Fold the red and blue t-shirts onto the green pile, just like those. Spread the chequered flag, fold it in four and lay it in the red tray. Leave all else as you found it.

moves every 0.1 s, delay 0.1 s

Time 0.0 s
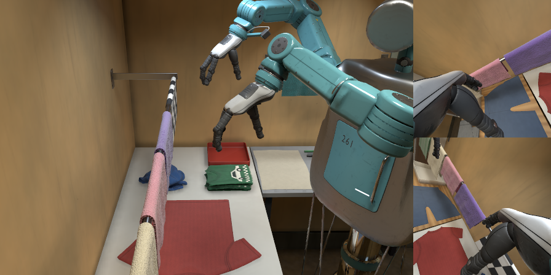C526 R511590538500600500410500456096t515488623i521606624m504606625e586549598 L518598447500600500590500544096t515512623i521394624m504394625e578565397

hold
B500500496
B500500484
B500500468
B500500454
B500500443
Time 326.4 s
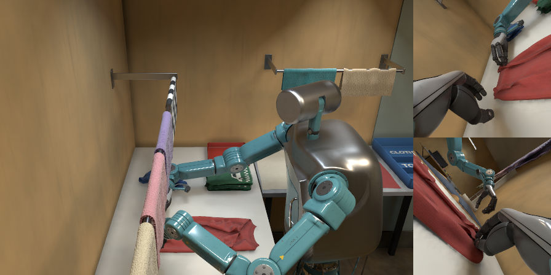C526 R453738546479579442495440420000t516541622i521554624m504555624e529703604 L454724499477597511561523425034t515477624i521428625m504429625e538701440

hold
R500500500i499492497
Rt501510496i499491496m500498499
hold
Ri499491497
hold
R500499499
R500497498502500500500
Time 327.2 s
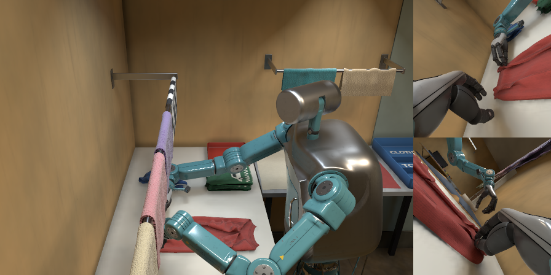C526 R453738545479579442494440420000t515541622i521552625m504553623e529703604 L454724499477597511561523425034t515477624i521428625m504429625e538701440

R500495497505500499500t502511497
R500493496507501499500
R499492494509501499500t502511496
R499492492512502498500t502511496i500490496m500498500
R498492490514502498500
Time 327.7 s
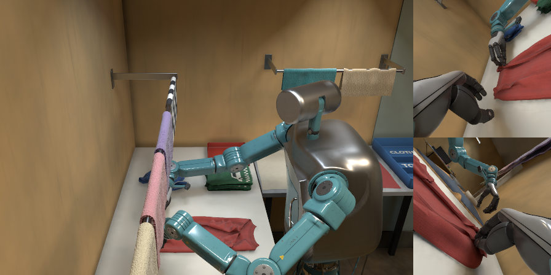C526 R453735544479584450493448415000t515542623i520553625m504553623e529703605 L454724499477597511561523425034t515477624i521428625m504429625e538701440

R499495490515502497500
R499498489515502497500t501512496m501498499
R499499488514502498500
R499501488514502498500
R499502489515502498500
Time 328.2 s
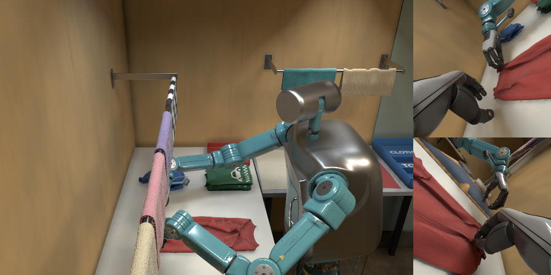C526 R452734539482595474488472405000t515542623i522553625m504553624e525697602 L454724499477597510561523425034t515477624i521428625m504429625e538701440

R499503489515502498500m500497499
R499504490515502497500i498490496
R499505491513502498500
R499505493511501499500
R500504495508501499500i499489496
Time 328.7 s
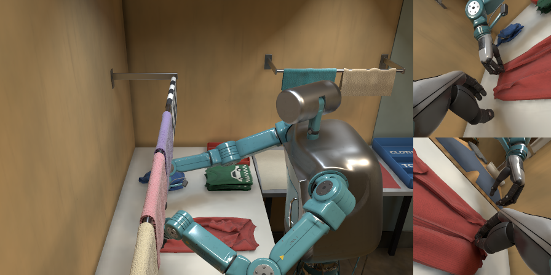C526 R452736535486599500483498401000t515543623i521552625m505553624e521689593 L454724499477597510561523425034t515477624i521428625m504429625e538701440

R500503496506501499500e497489490
R500502498504501499500
Rm500497499
hold
hold
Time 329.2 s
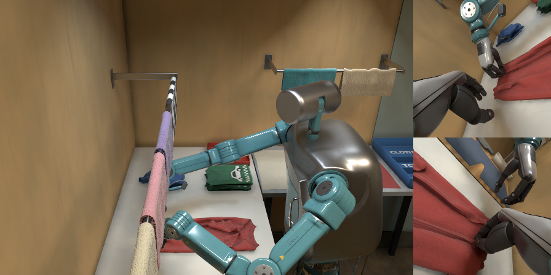C526 R452737534488599510482508402000t515542623i520552625m504553624e520684588 L454724499477597511561523425034t515477624i521428625m504429625e538701440

Rt502512496
R500500499
R500500497t501506497i500495497m500500499 L500500500500499500500
R499499494500500501500t501499500i500500499m500502500 L499500501500498499500
R499495495498501501500t500489501i501510500m500510501 L497500501500497498500
R498491497496503501500t501493501i500505500m500505501 L495500502499496497500
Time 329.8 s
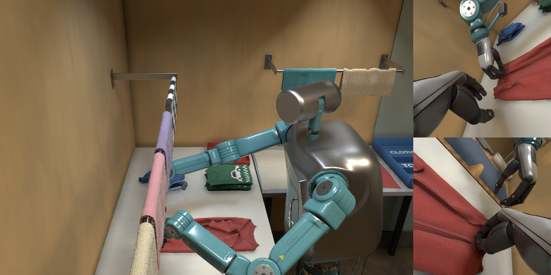C526 R451737532487599510482507402000t514541623i521554625m504554624e520684586 L454724499478597510563522426034t515477624i521428625m504429625e538701440

R497487499494506501500t501489501i500510500m500508501e499501515 L494500504499494495500
R497484500494508500500t500496500i500503500m500502500 L493500505499493495500
R496487504495511499500t500492500i500507500m500507500 L493500505499494495500
R496491508496513497500t500498500i500502500m500503500 L494501506499494495500
R495494512496514497500t500494500i500506500m500506500 L494502506499494496500
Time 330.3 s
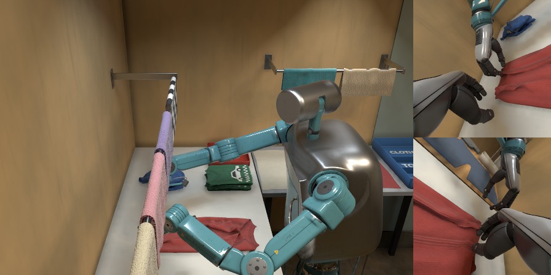C526 R450730532488599503468499405020t515529624i521564625m504564625e520684593 L451724501485599507572516432034t515477624i521428625m504429625e534699445

R494495515496514497500t500497500i500503500m500503500 L495503507500495496500
R494496516496514497500t500496500i500505500m500504500 L495503507500495496500
R494497516496514497500 L495503508500494496500
R495498515497514497500t500497500i500503500m500503500 L495503508499494496500
R495499513497514497500 L495503508499495496500
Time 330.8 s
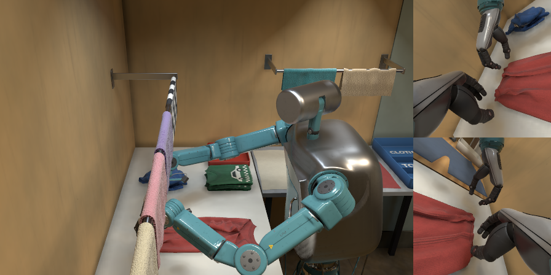C526 R447728541495600498443495418031t515524624i521570625m504570625e521687602 L448726505493600504580508441034t515477624i521428625m504429625e530697452

R495500509498514497500 L495504508499495497500
R495501507500515498500 L495504509499495498500
R496502505502515499500 L495504509499495498500
R496502505502514499500 L495504510499495498500
R496503504501514499500 L494505510499495498500
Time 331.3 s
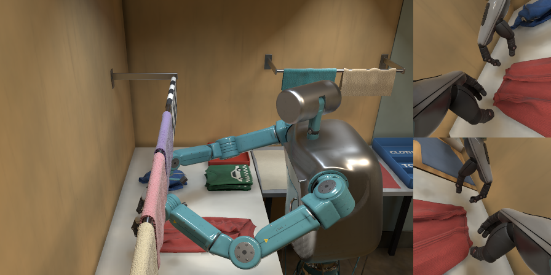C526 R445728544497600498425497434034t515523624i521571625m504571625e521688604 L446728509497600503585504448034t515477624i521428625m504429625e527696457

R496503503501514499500 L494505510498495498500
R497504502501512499500 L496504509499496499500
R497503501501509499500 L497503507499497499500
R498503501501506499500 L497503505499497499500
R499502500500504499500 L498501504
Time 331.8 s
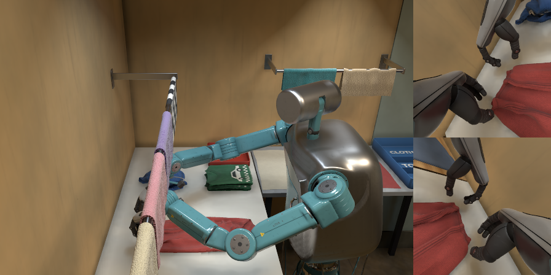C526 R443730546499600500413499451034t515523624i521571625m504571625e521688602 L444730513500600500589500454034t515477624i521428625m504429625e525694464

R499501500500502500500 L499501502
hold
L500500500
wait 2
R500502499 L499503500
R501507498 L499506501
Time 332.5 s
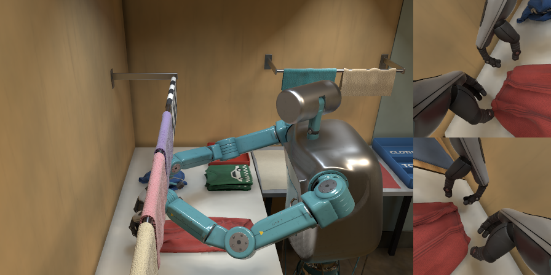C526 R443730546499600500411500454034t515523624i521571625m504571625e521688601 L443730514500600500589500455034t515477624i521428625m504429625e525694465

R501511498 L498510502
R500512498 L498512502
R500511497 L498512501
R500510497500501499500 L498511501
R500507498 L498508501
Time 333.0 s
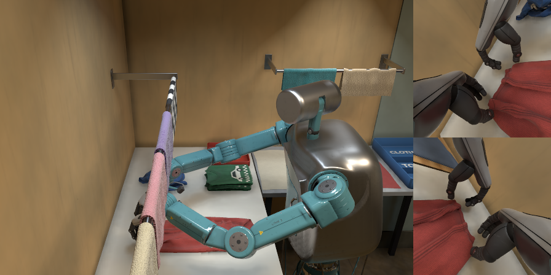C526 R443735544500600500411500454034t515523624i521571625m504571625e522690600 L443735515500600500589500455034t515477624i521428625m504429625e525695467

R500504499500500500500
hold
hold
hold
R500501500 L500502500
R500504500 L500504500
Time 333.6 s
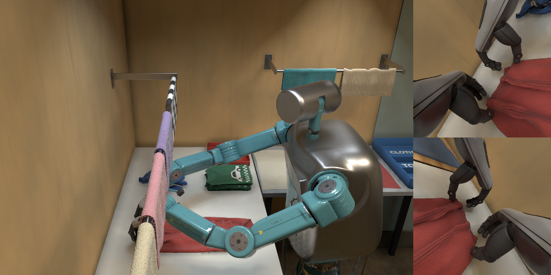C526 R443737544500600500411500454034t515523624i521571625m504571625e522690599 L442737515500600500589500455034t515477624i521428625m504429625e525696468

R500506500 L500505500
R500506500 L500506500
R500505500 L500506500
R500506500 L500506500
R500506500 L500505500
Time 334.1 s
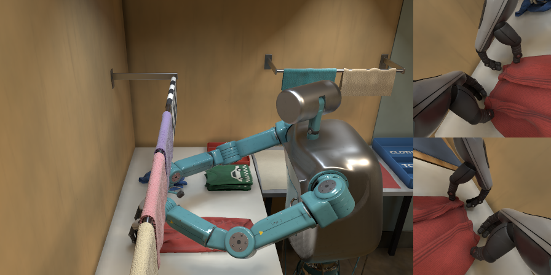C526 R443740544500600500411500454034t515523624i521571625m504571625e523691598 L442740515500600500589500455034t515477624i521428625m504429625e526696468

R500506500 L500506500
R500506501 L500506500
R500506501 L500506500
R500500500 L500500500
Rt500499501 Lt501500500
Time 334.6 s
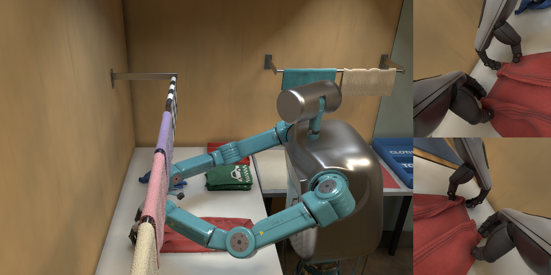C526 R443741544500600500411500454034t515523624i521571625m504571625e523692598 L442742515500600500589500455034t515477624i521428625m504429625e526697469

hold
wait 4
R500502501 Lt500501500
Rt501499500 L500502500
R501503501
L501503500
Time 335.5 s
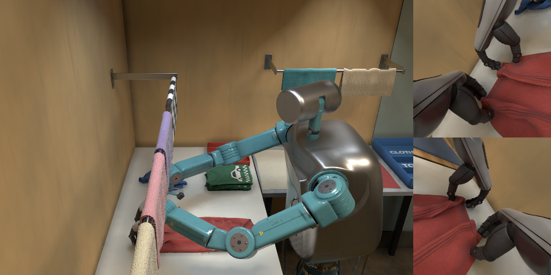C526 R443741544500600500411500454034t515523625i521571625m504571625e523692598 L442742515500600500589500455034t515478624i521428625m504429625e526697468

R501503501t500501500 Lt500499500i500501500
R501503501t501509498i500495499m500497499 Lt501494499i500504499m500502499
R501504501t501516496i500490498m500495499 L501502499t501499500i500502500m500502500
Rt502520494i500488497m500493498 Lt501497500i500502500
R500503500t501514496 L500503500t501490498i500506499m500503499
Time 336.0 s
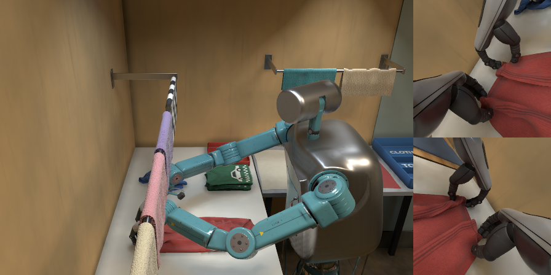C526 R444741544500600500411500454023t516530623i521566624m504569624e523692598 L443742515500600500589500455029t515475624i521431625m504430625e526697468

Rt500504500i500497500m500497500 Lt502482496i499512497m500506498
R500502500t500497502i500501501m500500501 L500503500t502485496
R500503500t500494502i500502501 Lt501493499i500504499
Rt499494503m500500501 L500502500t500501501i500500501m500502501
Rt499493503i500502501 L500502500t499504502i500498501m500500501
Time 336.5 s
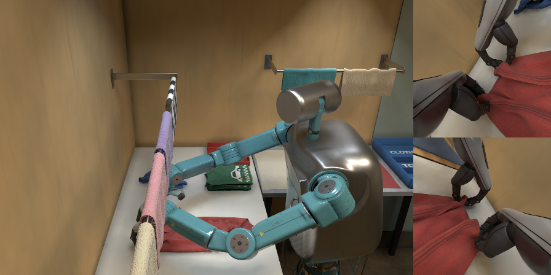C526 R444742544500600500411500454009t516539621i521562624m504565624e523693598 L443742515500600500589500455008t516461621i521440623m504436624e526698468

R500504501t499493503i500502501 L500503500t499505502i500498501m500500501
Ri500501501 Lt499505502
L500504499t499506502
L500504499500499500500
Rt500494502 Li500499501
R501504501t500492502i500501500 Lt499507502i500498501m500499501
Ri500499500m500499500 L501504499t500505502
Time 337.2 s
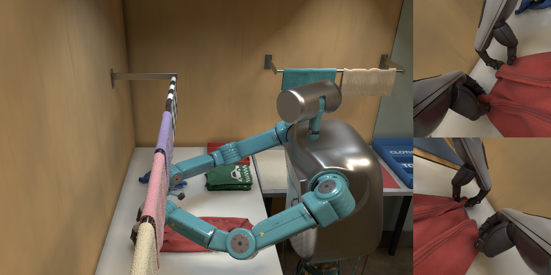C526 R444742544500600500411500454011t516538622i521564625m504564625e523692598 L443742515499600500590501456011t516463622i521438625m504436625e526698468

R502505502t499491502 Lt500500501i500502500m500501500
Rt500497501 L502504498t500495499i500505499m500503499
R501505501t500502500i500497499 Lm500504499
Rt500504499i500496498m500499499 L500504499t500499500i500502499
Ri500497499 Lt500502501m500501500
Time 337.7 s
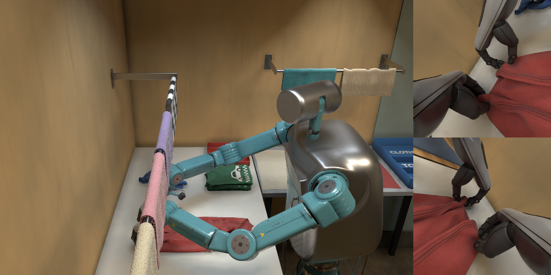C526 R444741544500600500411500454011t515537623i521562625m504563625e523693599 L443742515500600500590500456006t516461622i521440625m504438625e527698467

R500504501t501508498i499495499m500497499 Lt500497499i500503499m500502499
Rt502513496i499492498m500495499 L500504499t501491497i500507498m500504499
Ri499492497 Lt501487495i500510497m500505498
R501503500t501511496i500491497m500496499 L501503499t501487495
R501504500t502511496 Lt501487495m500504498
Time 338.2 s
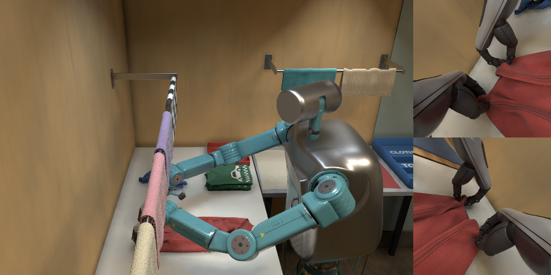C526 R444742544500600500411500454001t516543621i520558624m504558623e523693599 L443742515500600500590500456003t516460622i521441624m504441624e527698467

L501504500i499510496
Rt502511496i499490497m500498500 Lt501487495
Ri499489497
R501504500t502511496m500498500
Rt502512496i500488496 L501504499
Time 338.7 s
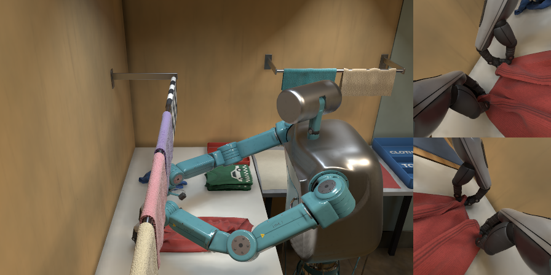C526 R445742544500600500411500454000t515544621i521559625m504555623e523693599 L444742515499600500590501456003t516459622i520441624m504441624e527699467

R501504501t502512495m500498499 Lm501504499
Rt502512495i499487495
Rt502512495 L501504499
hold
hold
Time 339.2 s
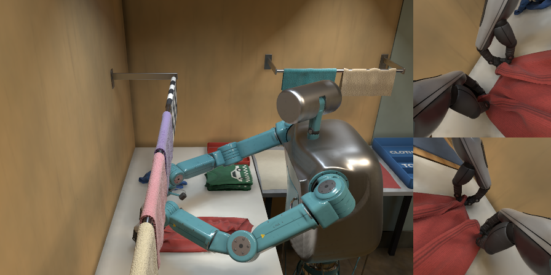C526 R445742544500600500411500454000t514545621i521559625m504554622e524693600 L444742515499600500590501456003t516459622i520441624m505441624e527699467

hold
R501501501 L502500500
R503497501 L505496500500501499500
R505491501 L508490500
R506485501 L510484501t501486495
R509482501 L513481501
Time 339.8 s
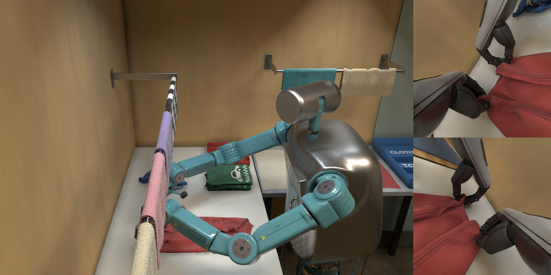C526 R447739545500600500411500454000t514545621i520559625m504554622e524694602 L446739515500600500589500455003t516459622i520441624m505441624e528699465

R511482501500500501500 L514481500500500501500m500505498
R514483501499500502500m500499500 L515482500501500502500i500511496
R516483500 L516482500
R518484500499500501500 L517484500501500501500
R518485500499500501500 L517486500501500501500
